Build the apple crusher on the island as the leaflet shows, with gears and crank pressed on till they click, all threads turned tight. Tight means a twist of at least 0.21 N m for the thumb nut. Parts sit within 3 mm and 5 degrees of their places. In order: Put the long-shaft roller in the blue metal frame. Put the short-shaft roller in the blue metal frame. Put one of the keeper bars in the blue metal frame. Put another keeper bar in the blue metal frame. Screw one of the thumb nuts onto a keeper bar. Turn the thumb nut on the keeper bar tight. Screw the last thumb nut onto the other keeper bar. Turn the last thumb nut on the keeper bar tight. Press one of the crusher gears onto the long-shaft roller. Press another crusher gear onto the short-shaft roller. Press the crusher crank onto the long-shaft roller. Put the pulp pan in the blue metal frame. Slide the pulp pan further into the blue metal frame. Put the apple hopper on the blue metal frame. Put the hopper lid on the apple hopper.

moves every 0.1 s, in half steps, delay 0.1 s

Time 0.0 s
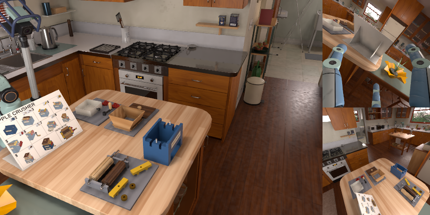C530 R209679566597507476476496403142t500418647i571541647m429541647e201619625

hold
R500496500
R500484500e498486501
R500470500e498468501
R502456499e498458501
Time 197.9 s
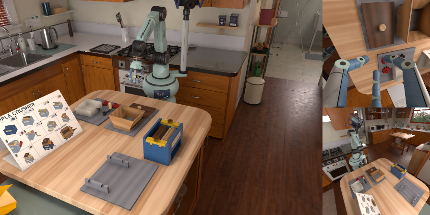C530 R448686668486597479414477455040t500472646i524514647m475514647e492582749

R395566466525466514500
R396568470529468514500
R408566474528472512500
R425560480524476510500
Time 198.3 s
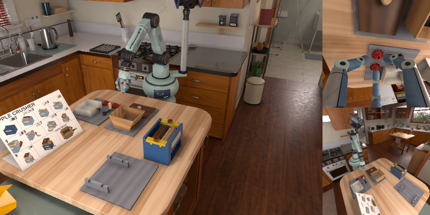C530 R423703661480598494433482428040t500472646i524514647m476514647e474595724

R448548488517484507500
R469536495511492505500
R489518498504496502500
R497506500
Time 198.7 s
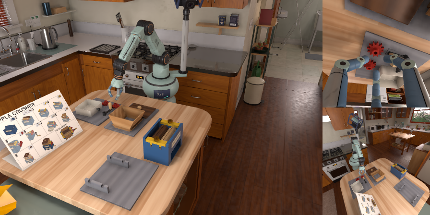C530 R413712659476597503441488420040t500472646i524514647m476514647e469601716

R500500500
hold
hold
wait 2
R497518502
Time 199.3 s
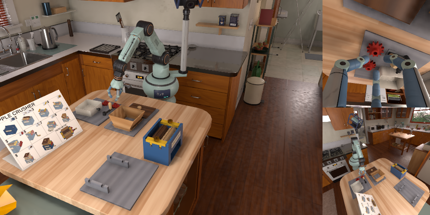C530 R413712659476597503441488420040t500472646i524514647m476514647e469601716

R495538503
R495546503
R497542502
R498532501
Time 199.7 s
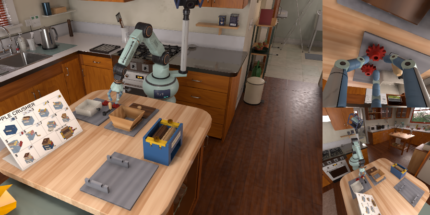C530 R412720659476597503442488420040t500472646i524514647m476514647e467604714

R498520501
R500516500
R500514500
R500510500
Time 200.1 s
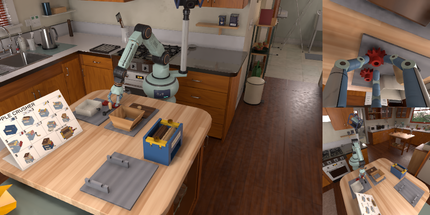C530 R412725659476597503441488420040t500472646i524514647m476514647e465606711

hold
hold
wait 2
Rt500504501i495497500m505498500
hold
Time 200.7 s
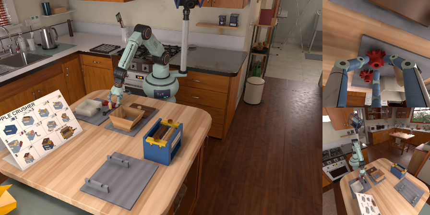C530 R412726660476597503441488420040t500472646i524514647m476514647e465607711

Rt500504500i495497500m505498500
Rt500506500i495497500m504497500
Rt500506500i495497500m504497500
Ri494497499m504497500
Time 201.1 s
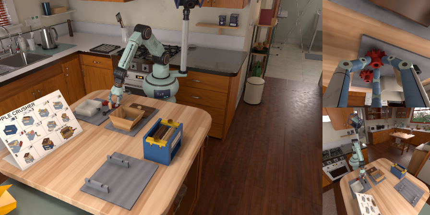C530 R412725660476597503441488420029t500478647i520511648m481511647e465607711

Rt500507499i493496499m505497500
Rt500507499i494496499m505497500
Rt500503499i497498499m503499499
Rt500506497i492495496m508496496
Rt500510494i487492492m513492492
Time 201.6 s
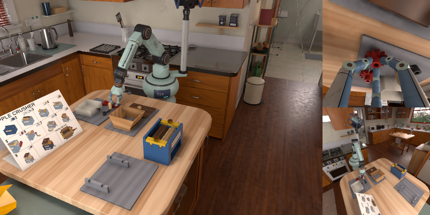C530 R412725660476597503441488420020t500482647i515509648m484509648e465607711

Rt500512494i486491491m514491491
R500494500m513492492
R500486500t500511495i487492493
R500478500
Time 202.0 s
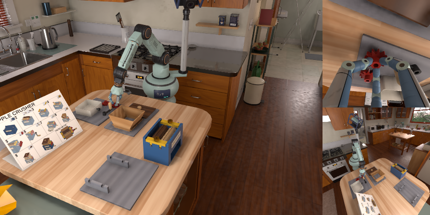C530 R412724660476597503441488420018t500483646i514508646m486509646e465606712

R500474500
R502460499
R503442498500498500500
R505418497501494502500
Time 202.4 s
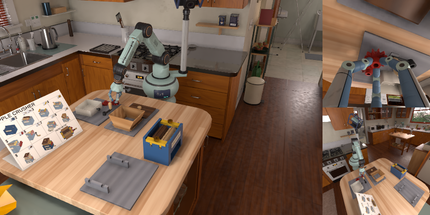C530 R412717659476597503442488420018t500483646i514508647m486509646e467604714

R508394494504490502500
R515378490507484503500
R520374483508478504500
R527374476511470505500
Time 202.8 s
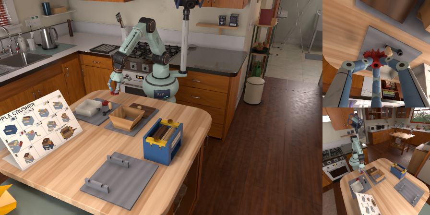C530 R415691657473596503452490413018t500483646i515508647m486509646e474595723

R535380470512462506500m511492494
R544384465513452508500
R553388458514442510500
R558398454514436510500
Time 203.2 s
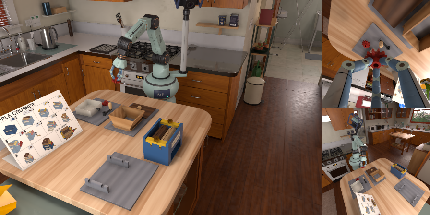C530 R422668650468595502480496402018t500483646i514508646m486508646e480592726

R562410452510430508500
R562422452509426506500
R563434454508426504500
R563444454505426504500
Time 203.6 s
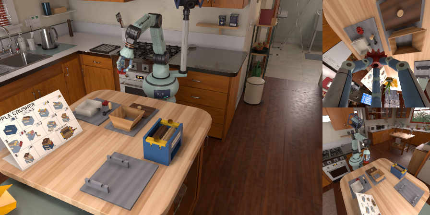C530 R436649640464593492533504406018t500483646i514508646m486508646e486590728

R563452454504424502500
R563460454504424502500
R563466454505424504500
R565472454505424507500
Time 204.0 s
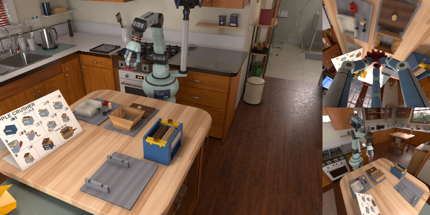C530 R451638628473593475582509444018t500483646i514508646m486508646e489590727

R565478454506426508500
R565482454506426513500
R567486453507426517500
R570492453508428521500
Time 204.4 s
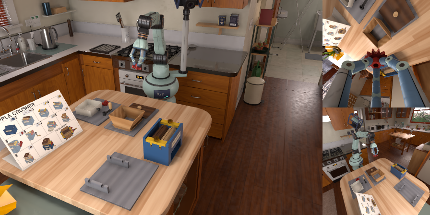C530 R466634617480592467598519496018t500483646i514508646m486508646e491592723

R571498455508432529500i486492492m511491494
R572504457507434534500
R571510458506438540500
R569514459503442547500
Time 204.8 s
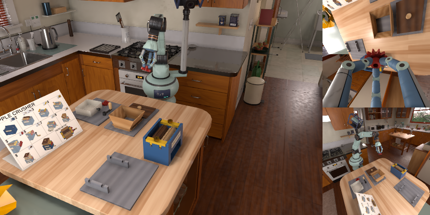C530 R481635607475589462580541544018t500483646i514509646m485508646e497596717

R570520461503446549500
R571524462501450553500
R570530463499452557500
R570538463497454558500i488491493
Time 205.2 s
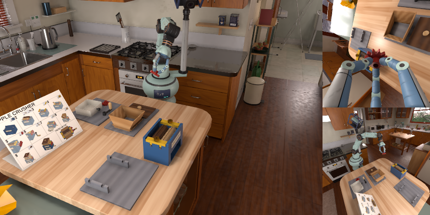C530 R494639599460579453543561566018t500483646i514509646m485508646e504597715

R570546463495454559500
R570556463494456561500
R569566466491458560500
R569580466491460557500
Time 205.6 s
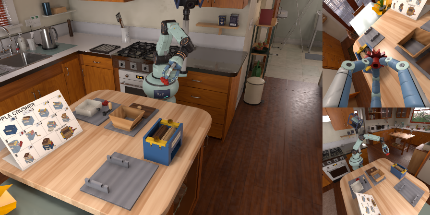C530 R511651590448553433482570569018t500483647i514508646m485508646e515601713

R569594466492460555500
R561604469493464549500
R555614474494468541500
R544620479496474532500
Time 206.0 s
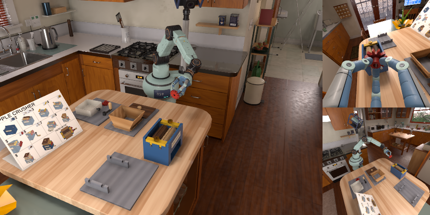C530 R523670584452533419444560557018t500483647i514508646m485508646e521607707

R533622484497480524500
R522616487499486516500
R513604491500490510500
R507586495
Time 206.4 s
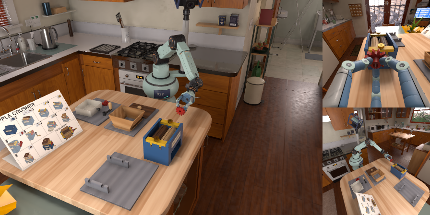C530 R530695580459525412428550548018t500483647i514508646m485508646e527622697

R503556498500498503500
R503532500
R501514502500498500500
hold
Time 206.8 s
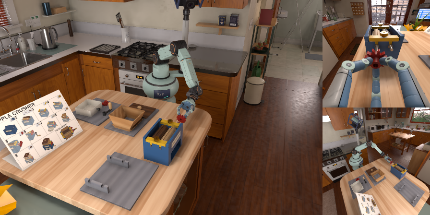C530 R531707580460524412426549547018t500483647i514508646m485508646e529630692

hold
hold
hold
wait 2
R492504489498498501500
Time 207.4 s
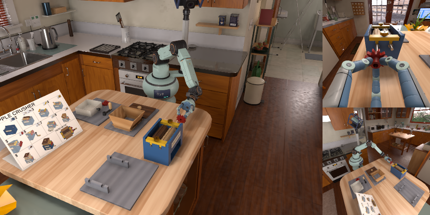C530 R531707580460524411426549546018t500483647i514508646m485508646e529630692

R484508477497496502500
R482510474497496502500
R485506479497498502500
R493504490
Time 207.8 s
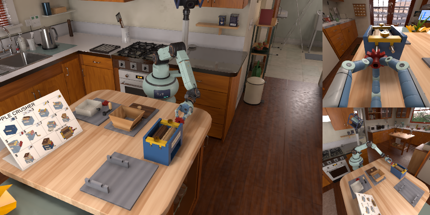C530 R528708576462522410424548544018t500483647i514508646m485508646e527633690

hold
hold
R500500500
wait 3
Ri489491493m513492493
R498500497500498500500
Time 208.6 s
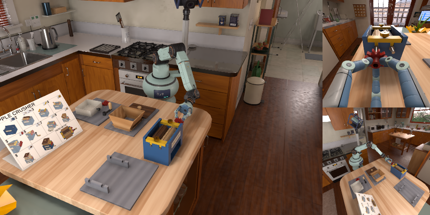C530 R528709575462522410424548544018t500483647i514508646m485508646e527634689

R497500495
R497500495
R499500496
R499500496
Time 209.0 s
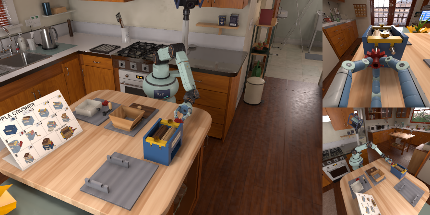C530 R527709574463522410424548543018t500483647i514508646m485508646e526635689

R498500494
R494500492
R494500492
R496500491
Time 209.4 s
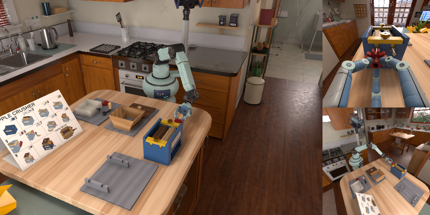C530 R527709573463522410424548543018t500483647i515508646m485508646e526635689

R496500491
R496500491
R496500491
R495500489
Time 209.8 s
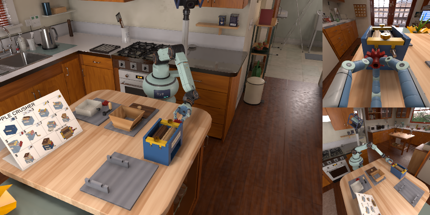C530 R526709570463522410424548543018t500483647i515508646m485508646e525637688

R495500489
R496500491
R496500491
R496500491
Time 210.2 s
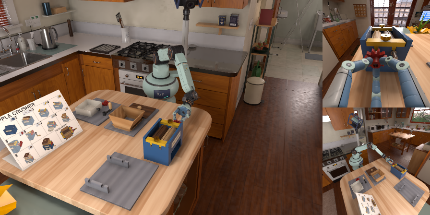C530 R524709568463522410424548543018t500483647i515508646m485508646e525638687

R496500491i488492493m511491493
R496500491
R496500491
R496500491
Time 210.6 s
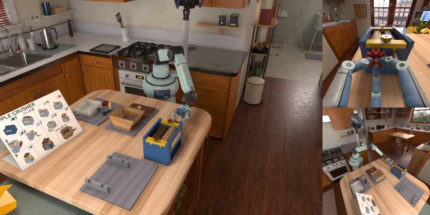C530 R524709566463522410424548543018t500482647i514508646m485508646e524639686

R496500491
R496500491
R496500491
R497500492
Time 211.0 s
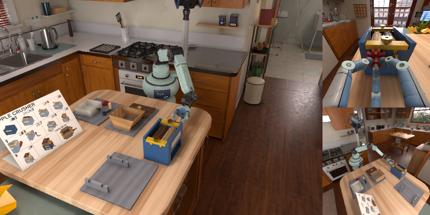C530 R523709564463522410424548543018t500482647i514508646m485508646e524641685

hold
R498500497
hold
R499500496
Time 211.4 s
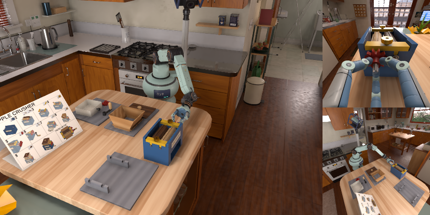C530 R522709563463522410424548543018t500482647i514508646m485508646e523641685

R499500496
R497500495
hold
hold
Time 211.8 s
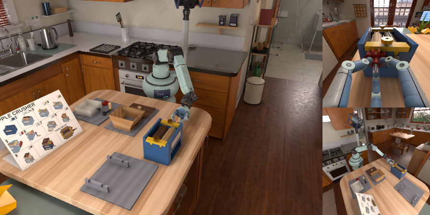C530 R522709563463522410424548543018t500482647i514508646m485508646e523642685

R499500496t500512494i489493494
hold
R499500498
R500500500
R500500500
R501500502
hold
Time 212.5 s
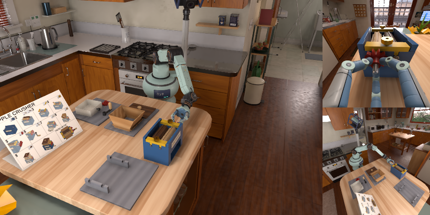C530 R522709563463522410424548543018t500483646i514509646m485508646e523641685

R501500502
R502500503
R502500506
hold
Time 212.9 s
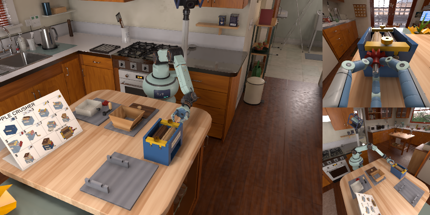C530 R522709563463522410424548543018t500483646i514509646m485508646e523641685

hold
Rt500509496i492493496m510494495
Rt500503499i497498499m503498499
Rt500499500i501501500m499501500
Rt500497500i502502500m497501500
Rt500495500i504503500m496502500
Rt500491500i509505500m492505500
Ri508504500
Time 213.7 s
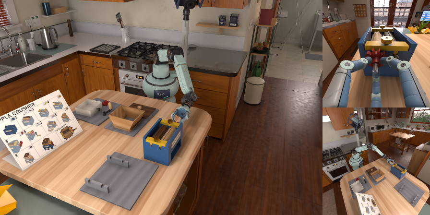C530 R522709564463522410424548543026t500478647i517511646m481510646e524641685

Rt500496500m496503500
hold
hold
R501500502
R505500511m500501500
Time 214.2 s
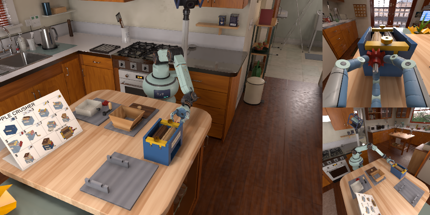C530 R522709564463522410424548543039t500472647i524514647m476513646e524641685

R509500520
R513498530
R511496536500502500500
R489480537505512497500
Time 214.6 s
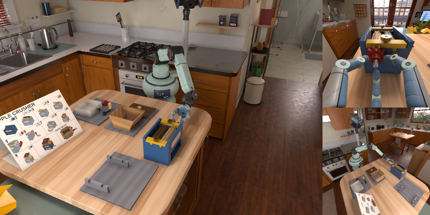C530 R525709569463522410424548543040t500472647i524514647m476514646e525637688

R462462536511526488500
R433460540518536477500
R415468543525542470500
R409474544530544462500
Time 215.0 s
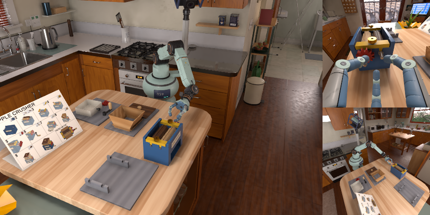C530 R514702577449534421440551561040t500472647i524514647m476514646e521625693

R410480546531540457500
R413484546527536452500
R411486548524536447500
R408488550519536443500
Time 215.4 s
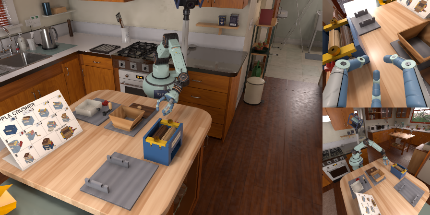C530 R495699589447566447478550584040t500472647i524514647m476514646e510614697

R406490554513536442500
R399490561507540441500
R393494567501546443500
R389496571496552449500
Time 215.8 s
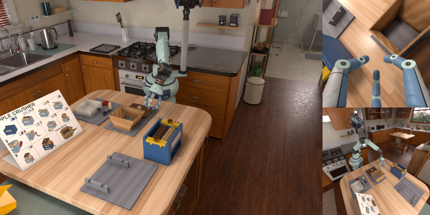C530 R477698600465586463517544588040t500472647i524514647m476514646e498607702

R390498573496556459500
R392500576497560471500
R393504577498562480500
R396506578502564486500
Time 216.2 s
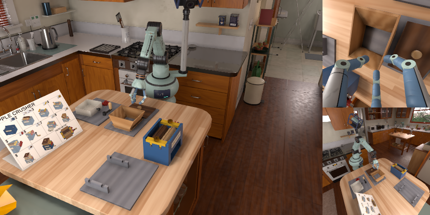C530 R451697618480594472568534565040t500472647i524514647m476514646e483600713

R397506580506566488500
R395508581511568488500
R395510581511566485500
R397514582507562483500
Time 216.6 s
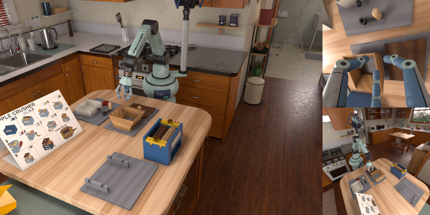C530 R428699636479597487594524525040t500472647i524514647m476514646e475600716

R398516584501560477500
R398522588493560473500
R403526588485556472500
R413532581478548476500
